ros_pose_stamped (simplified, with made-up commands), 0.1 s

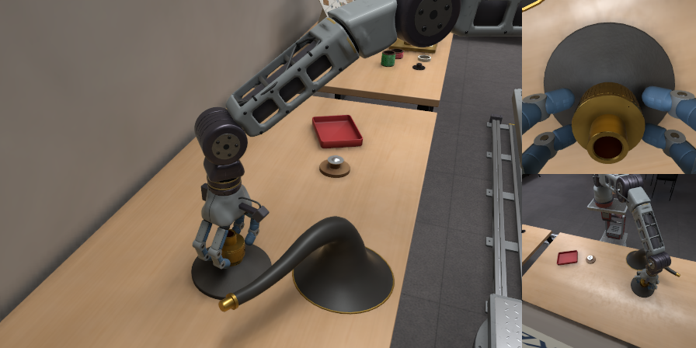R 798 471 54, 0 -1 -100, 24 97 -1, 56, tips 18 -36 137, 18 36 137, -18 36 136, -18 -36 137. Camera 478 1095 677, 31 -78 -54, -93 -36 -2
pose: {position: {x: 0.7976, y: 0.4707, z: 0.0537}, orientation: {x: 0.122, y: 0.993, z: -0.005, w: 0.000}}
gripper: {position: 0.0563}
thumb: {thumb_x: 0.0184, thumb_y: -0.0362, thumb_z: 0.1369}
index: {index_x: 0.0184, index_y: 0.0361, index_z: 0.1367}
middle: {middle_x: -0.0184, middle_y: 0.0360, middle_z: 0.1363}
ring: {ring_x: -0.0184, ring_y: -0.0362, ring_z: 0.1368}

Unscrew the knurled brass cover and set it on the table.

pose: {position: {x: 0.7975, y: 0.4706, z: 0.0542}, orientation: {x: 0.122, y: 0.993, z: -0.004, w: 0.001}}
thumb: {thumb_x: 0.0184, thumb_y: -0.0353, thumb_z: 0.1359}
index: {index_x: 0.0184, index_y: 0.0358, index_z: 0.1358}
middle: {middle_x: -0.0184, middle_y: 0.0351, middle_z: 0.1353}
ring: {ring_x: -0.0184, ring_y: -0.0357, ring_z: 0.1358}
